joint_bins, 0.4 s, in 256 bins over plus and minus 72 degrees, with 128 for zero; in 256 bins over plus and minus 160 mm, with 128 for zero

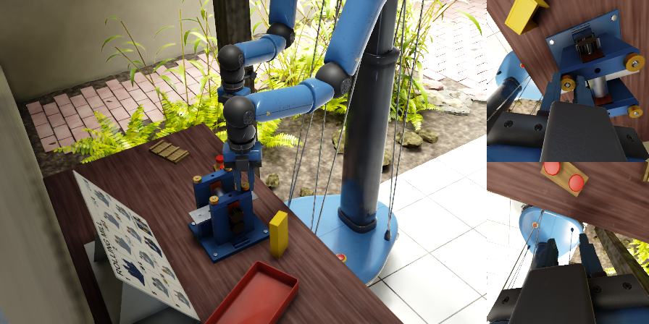R joints -30 6 100 0 -106 0, 418 -20 965, 0 0 -100, 50 -87 0, 35. L joints 9 21 82 0 -103 51, 558 289 979, 0 0 -100, 86 -50 0, 23. Torso joints 827. Base. Camera 987 1169 1778, -35 -72 -60, -87 48 -7

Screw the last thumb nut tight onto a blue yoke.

128 128 128 128 128 128 94 128 128 128 128 128 43 46 128 128 128 128
